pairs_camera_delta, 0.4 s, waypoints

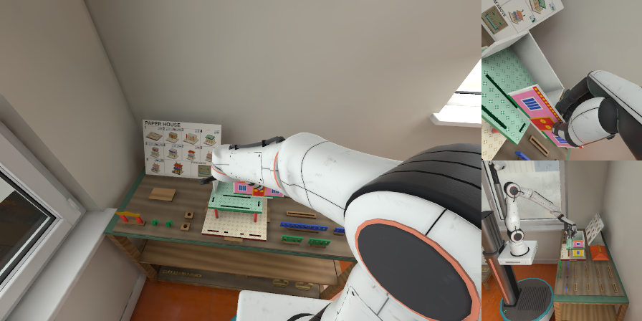R 71 88 774, 43 66 61, 6 -70 71, 1, tips 21 57 177, 34 79 178, 9 78 178, -14 60 80, -31 60 72. Base. Camera 1615, 0 -72 -70

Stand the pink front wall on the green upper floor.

position x=-85 y=+1 z=+28 rotation rx=-0.7 ry=+1.0 rz=+1.7 grip=+1 thumb thumb_x=+2 thumb_y=+19 thumb_z=-7 index index_x=-2 index_y=-9 index_z=-3 middle middle_x=-1 middle_y=-10 middle_z=-4 ring ring_x=+0 ring_y=+0 ring_z=+0 little little_x=+1 little_y=+0 little_z=+0 | base forward=+0 left=+0 turn_left=+0.0
